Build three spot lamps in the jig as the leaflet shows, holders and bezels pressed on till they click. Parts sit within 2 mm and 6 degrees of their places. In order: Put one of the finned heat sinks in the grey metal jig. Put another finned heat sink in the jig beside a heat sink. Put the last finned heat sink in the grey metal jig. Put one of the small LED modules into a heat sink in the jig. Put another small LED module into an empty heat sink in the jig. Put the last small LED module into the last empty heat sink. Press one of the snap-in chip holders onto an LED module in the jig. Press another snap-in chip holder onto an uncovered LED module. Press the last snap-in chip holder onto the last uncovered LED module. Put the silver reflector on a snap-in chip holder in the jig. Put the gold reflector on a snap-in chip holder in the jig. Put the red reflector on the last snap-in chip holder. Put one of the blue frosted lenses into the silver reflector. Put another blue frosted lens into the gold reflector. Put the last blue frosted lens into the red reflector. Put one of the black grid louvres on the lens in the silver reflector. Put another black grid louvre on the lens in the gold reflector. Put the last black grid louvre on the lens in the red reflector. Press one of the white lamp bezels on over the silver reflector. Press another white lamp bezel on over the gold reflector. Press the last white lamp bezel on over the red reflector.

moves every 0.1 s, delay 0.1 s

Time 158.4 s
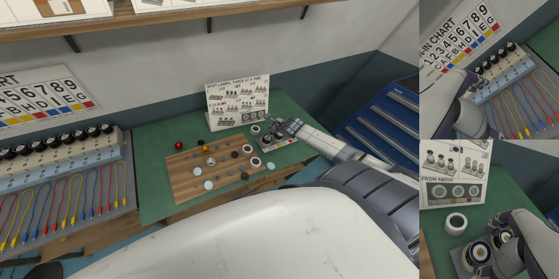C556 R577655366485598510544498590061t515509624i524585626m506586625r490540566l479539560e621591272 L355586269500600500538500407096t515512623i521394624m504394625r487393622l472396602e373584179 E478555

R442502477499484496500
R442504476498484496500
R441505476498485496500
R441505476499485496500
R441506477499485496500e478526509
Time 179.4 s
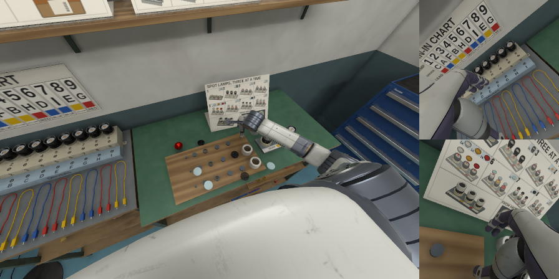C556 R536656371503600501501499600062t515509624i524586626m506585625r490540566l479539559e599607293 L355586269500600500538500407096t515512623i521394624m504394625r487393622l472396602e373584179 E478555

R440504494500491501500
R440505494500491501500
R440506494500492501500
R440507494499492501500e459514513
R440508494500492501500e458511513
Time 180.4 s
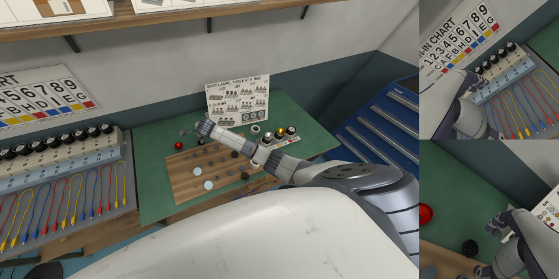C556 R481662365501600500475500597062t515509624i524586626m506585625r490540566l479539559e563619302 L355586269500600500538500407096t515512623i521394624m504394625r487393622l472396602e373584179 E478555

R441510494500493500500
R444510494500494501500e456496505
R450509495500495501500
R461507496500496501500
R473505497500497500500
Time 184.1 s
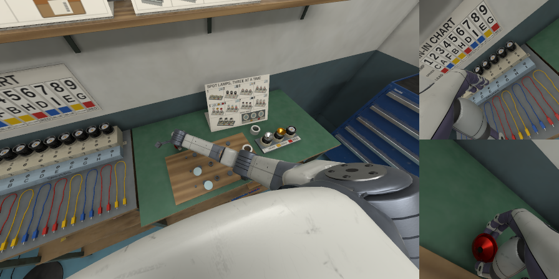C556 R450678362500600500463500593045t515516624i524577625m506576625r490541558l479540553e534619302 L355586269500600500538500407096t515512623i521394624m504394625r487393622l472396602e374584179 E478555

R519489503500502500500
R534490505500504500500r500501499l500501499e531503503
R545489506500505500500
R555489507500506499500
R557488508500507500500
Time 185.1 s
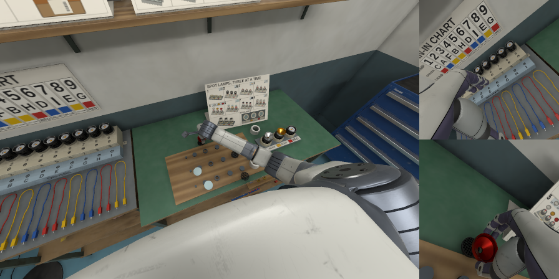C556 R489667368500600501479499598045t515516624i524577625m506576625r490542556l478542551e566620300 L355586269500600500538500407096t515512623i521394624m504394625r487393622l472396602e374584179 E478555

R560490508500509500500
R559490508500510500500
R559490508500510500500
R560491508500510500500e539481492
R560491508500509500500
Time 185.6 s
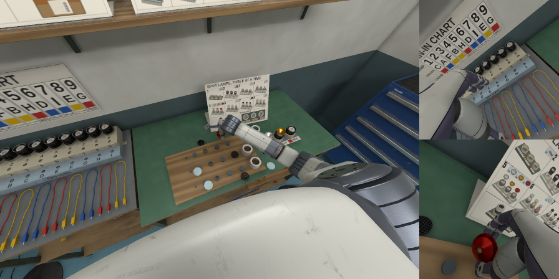C556 R517662371499600500495500600045t515516624i524577625m506576625r490542556l478542551e586614296 L355586269500600500538500407096t515512623i521394624m504394625r487393622l472396602e374584179 E478555

R560491509500509499500
R560491508499510499500
R561491508500510499500
R559491508500510500500
R559491508500509500500t502511499r500501500
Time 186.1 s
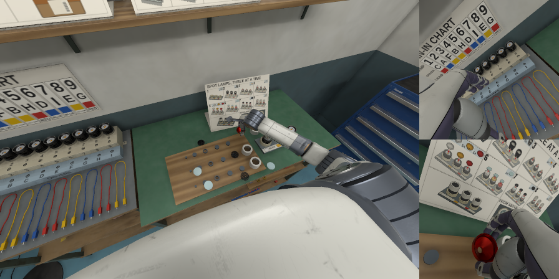C556 R549657376500600500512500599045t515516624i524577625m506576625r490542556l478542551e606602290 L355586269500600500538500407096t515512623i521394624m504394625r487393622l472396602e374584179 E478555

R559490509500509500500e527471492
R560491508500509500500e526469493
R560492508500510500500
R560494508500509500500
R561496509500509500500
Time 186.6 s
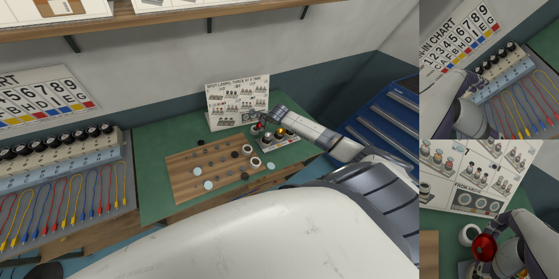C556 R574653379500600500526500597045t516516625i524577625m506576625r490543556l478542551e616591288 L355586269500600500538500407096t515512623i521394624m504394625r487393622l472396602e373584179 E478555

R561498509500508499500
R561500508500509499500
R560500508500508500500
R560501508500508500500
R556503508500507500500e503490502
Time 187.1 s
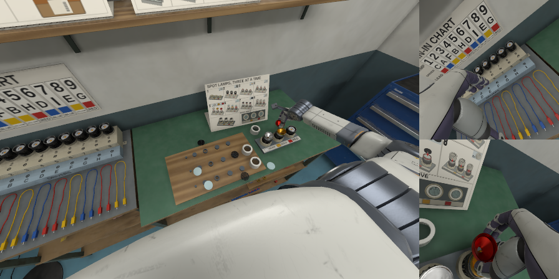C556 R603653383500600500539500592045t516516625i524577625m506576625r490543556l478542551e622581285 L355586269500600500538500407096t515512623i521394624m504394625r487393622l472396602e373584179 E478555

R550505507500506499500
R539505505501504499500t500511498
R527504504501503500500
R515503502
hold
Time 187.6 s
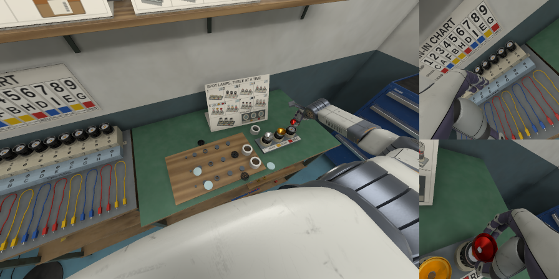C556 R625654386500600500547500588045t515516624i524577625m506576625r490543556l478542551e622579286 L355586269500600500538500407096t515512623i521394624m504394625r487393622l472396602e373584179 E478555

hold
hold
hold
R499508499501500497500
R499516498503500495500
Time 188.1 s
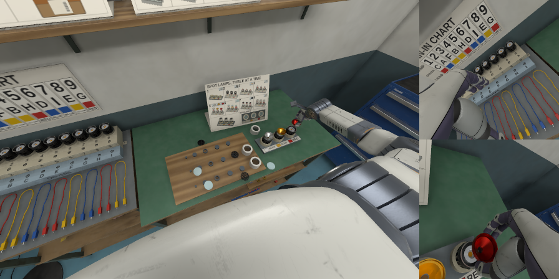C556 R627655387501600501548499588045t515516624i524577625m506576625r490543556l478542551e622580286 L355586269500600500538500407096t515512623i521394624m504394625r487393622l472396602e374584179 E478555

R499523498
R500522499
R500518500
R500511500
R500506500
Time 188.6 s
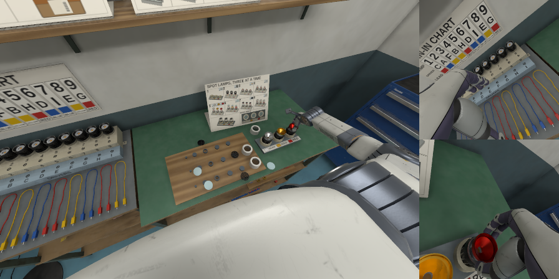C556 R626664386504600503547495588045t515516624i524577625m506576625r490543556l478542551e619586286 L355586269500600500538500407096t515512623i521394624m504394625r487393622l472396602e373584179 E478555

hold
hold
hold
R500500500t500508499i499496500m500497500
Rt500503500i500499500m500499500
R500499500t500499500i500501500m500501500
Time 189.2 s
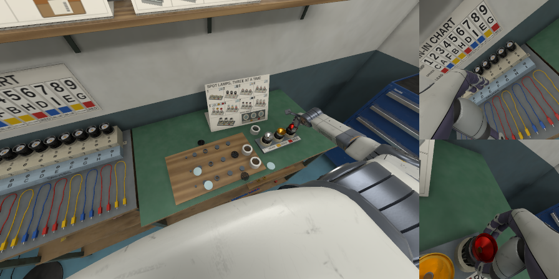C556 R626665386504600503547495588045t515516624i524577625m506576625r490543556l478542551e618587286 L355586269500600500538500407096t515512623i521394624m504394625r487393622l472396602e374584179 E478555

Rt500497500i500503500m500503500
Rt500495500i500505500m500505500
R501498500t500493500i500506500m500507500r500498503l500498504
R501493500t500496500r500497504l500499503
R500488500r500498506l501498506
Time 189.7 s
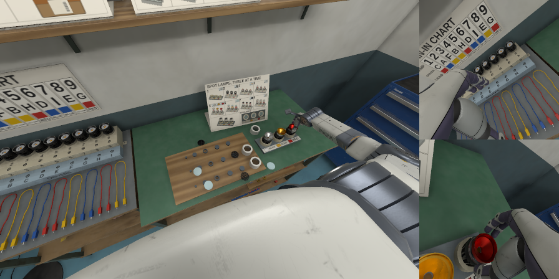C556 R627664386504600503547495588058t515510624i524583625m506583625r490542558l478541553e619587286 L355586269500600500538500407096t515512623i521394624m504394625r487393622l472396602e374584179 E478555

R499483500l501500503
R499481500l500500503
R500482500r500500502l500500502
R500486500r500500502
R500491500i499500500r500500502
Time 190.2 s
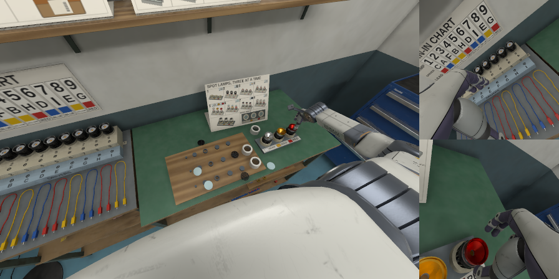C556 R626656386504600503547495588060t515509624i524584625m506584625r490540564l478540558e621581285 L355586269500600500538500407096t515512623i521394624m504394625r487393622l472396602e374584179 E478555

Rr500500502l500500501
hold
hold
Ri500501500m500499500
Rt500495501i498506501m499488496
Rt500488501i495514501m499471481
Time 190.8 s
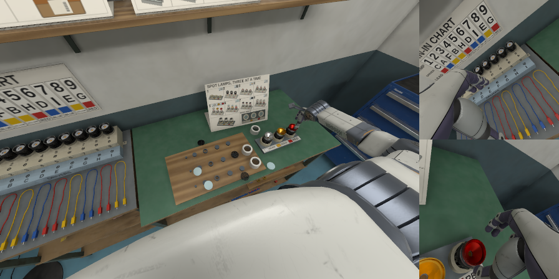C556 R626655386504600503547495588060t515509624i523585625m506583625r490540566l478540559e622579285 L355586269500600500538500407096t515512623i521394624m504394625r487393622l472396602e374584179 E478555

Rt501482499i494517499m499465463l501499501
Rt501485498i494513497m500475462
Ri498506498m500491473
Ri498503499m501497487
Rm501498493
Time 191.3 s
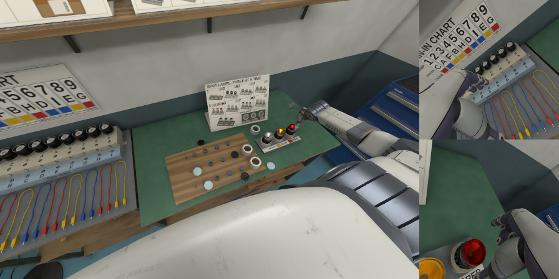C556 R626655386504600503547495588071t515488623i516605624m505545579r490540566l479539560e622579285 L355586269500600500538500407096t515512623i521394624m504394625r487393622l472396602e374584179 E478555

Rm501499496
R497501496t500511501i500489501
R492501489i500488501
R484502478500500501500t500512500i500488499
R477502468t500510495i500487488
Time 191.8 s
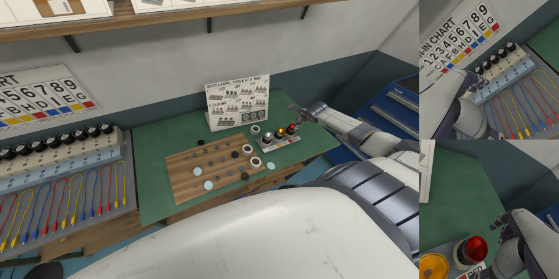C556 R625655384504600503548495588055t515499624i515594625m506544574r490540566l479539560e623579284 L355586269500600500538500407096t515512623i521394624m504394625r487393622l472396602e373584179 E478555

R470504460500499502500t500511489i501486483
R466505454t501512486i500493490e510493472
R465506452499500503500t500505497i500499501m500500499r500500499l500500499
R465507452t499501495i500500497m500500501r499500500l500500499
R467512454499500503500t499501497i500499498m500500501r499500500
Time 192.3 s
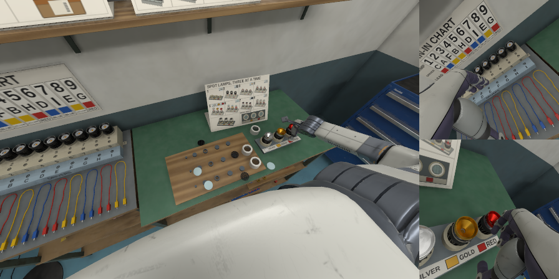C556 R610657364501600503547497588033t516514614i516580613m506544574r490540566l479539559e628575272 L355586269500600500538500407096t515512623i521394624m504394625r487393622l472396602e374584179 E478555

R468521455t500504496i500497498m500500499r500500499l500500499e497520468
R470528457500500502500t499500500i499500500m500500499r501500500l500500501e494522471
R470532459500500502500t500501500i500498499m500500499r500500499l501500500
R472531462500500503500t500498501i500501500m500500501r500500501l500500501
R473530463t500502499i500498499m500500499r500500499l500500499
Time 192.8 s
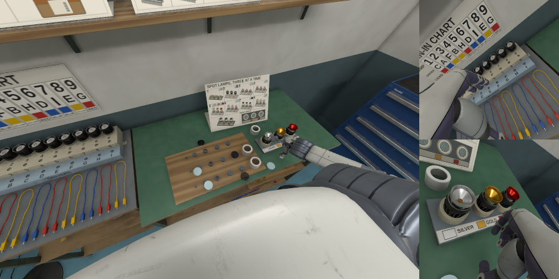C556 R594670341497600503547499588030t515515610i516577610m506544574r490540565l479539559e625587254 L355586269500600500538500407096t515512623i521394624m504394625r487393622l472396602e374584179 E478555

R478524469499500502500t500505499i500496499m500500497r500500497l500500497
R483518477l501501497
R490511487t501499497i500503498m500500502r500500502l501500502e495507492
R495506494i500504499r500500502l500500502e499502497
Rr500500502
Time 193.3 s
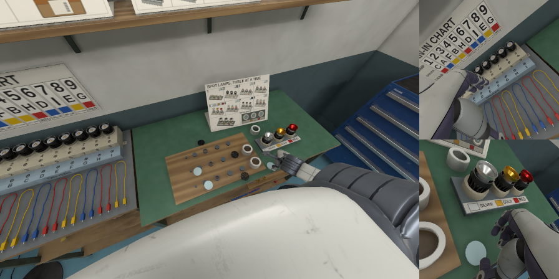C556 R586677331496600502547500588028t516517607i516577608m506544574r490540565l479539559e621594246 L355586269500600500538500407096t515512623i521394624m504394625r487393622l472396602e374584179 E478555

Rr500500501l500500501
Rt500499500
R500501500
R499508500
R498516500
R498522499
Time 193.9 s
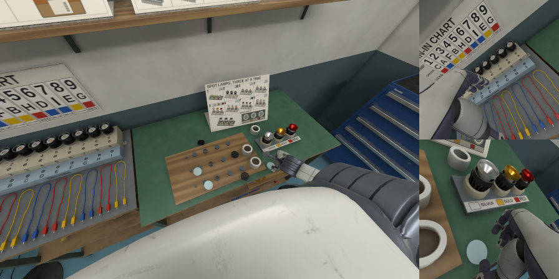C556 R586678331496600502547500588030t516516607i516578608m506544574r490540566l479539560e621594247 L355586269500600500538500407096t515512623i521394624m504394625r487393622l472396602e374584179 E478555

R499522500
R500517500
R500511500
hold
hold
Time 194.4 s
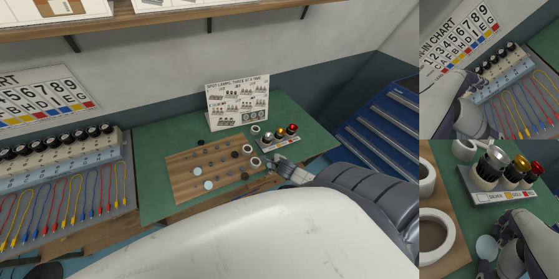C556 R586687331496600502547500588030t516515607i516578608m506544574r490540566l479539560e617600246 L355586269500600500538500407096t515512623i521394624m504394625r487393622l472396602e373584179 E478555

R500500500
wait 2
Rt500505499i500495500
hold
Rt501505500i501495500
Rt501500500i500499500
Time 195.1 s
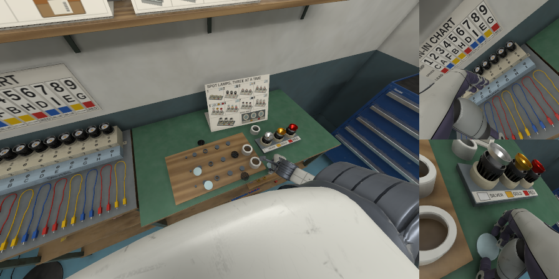C556 R586687331496600502547500588025t516519607i516574608m506544574r490540566l479539560e616600246 L355586269500600500538500407096t515512623i521394624m504394625r487393622l472396602e373584179 E478555

Rt500502499i500497499m500500499r500500499l500500499
Rt500503499i501496499m500500497r500500497l501500497
hold
Rt500504499m500500497r500500497l501500497
Rm500500497r500500497
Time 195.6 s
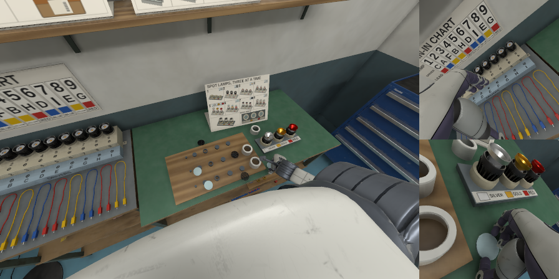C556 R586687331496600502547500588025t517519607i517574608m506544571r490540563l479539557e616600246 L355586269500600500538500407096t515512623i521394624m504394625r487393622l472396602e374584179 E478555

Ri500495499m500500497r500500497l500500498
hold
Rm500500497r500501498l500501498
R500498500
R500496500
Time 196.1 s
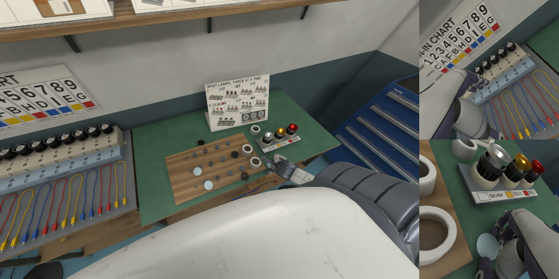C556 R586687331496600502547500588025t516519607i516574608m506544567r490540560l479540554e617600246 L355586269500600500538500407096t515512623i521394624m504394625r487393622l472396602e374584179 E478555

R501492500m500501498r500501498l500501499
R500489501e506492503
R500485505e508490506
R499481511r499501499l500500499e508490510
R500475521e508490517
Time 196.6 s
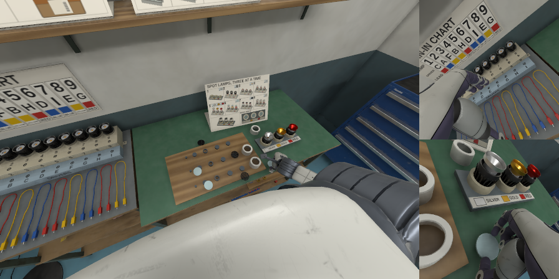C556 R586682332496600502547500588025t516519607i516574608m506545565r490541558l478541553e618598247 L355586269500600500538500407096t515512623i521394624m504394625r487393622l472396602e373584179 E478555

R500469530e509488525
R500464537e509486531
R499462541e508486534
R499464545e504488537
R499470548e500492539
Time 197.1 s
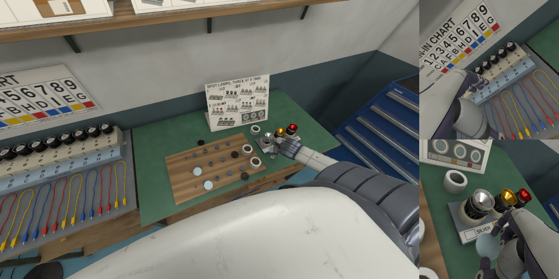C556 R585665350496600502547500588025t517519607i516574608m506545565r490542557l478541552e623591262 L355586269500600500538500407096t515512623i521394624m504394625r487393622l472396602e373584179 E478555

R500478548e496497537
R500485545e492503533
R500492535e491505525
R499495525
R500497513
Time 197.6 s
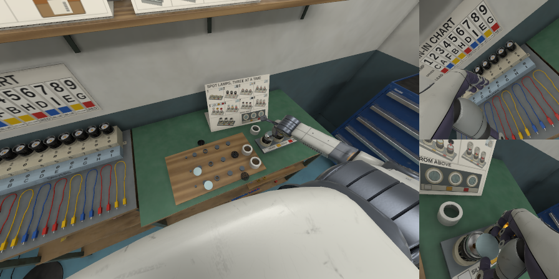C556 R585658368496600502547500588025t517519607i516574608m506545565r490542557l478541552e620591275 L355586269500600500538500407096t515512623i521394624m504394625r487393622l472396602e373584179 E478555

hold
R500499500501500500500
R500500500
hold
R500504500501500501500
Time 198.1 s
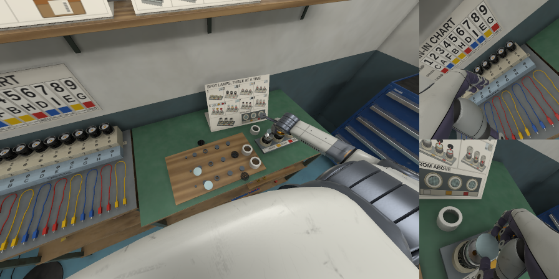C556 R585658370496600503547500588025t517519607i516574608m506545565r490542557l478541552e619592277 L355586269500600500538500407096t515512623i521394624m504394625r487393622l472396602e374584179 E478555

R500510499501500504500
R501515498502500505500
R501515499
R500514499
R499510500
